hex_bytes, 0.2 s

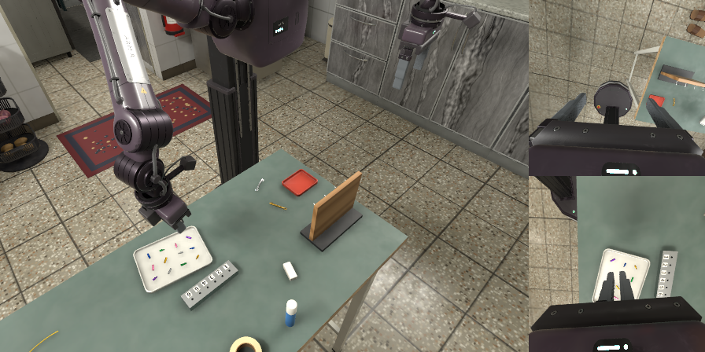R -202 620 458, 11 98 14, 77 1 -64, 9. L 347 409 751, 0 100 0, -64 0 -77, 110. Camera 712, -1 71 70, 100 1 0

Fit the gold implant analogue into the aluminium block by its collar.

68B7B88F889085B4F7E97800800800800800800000
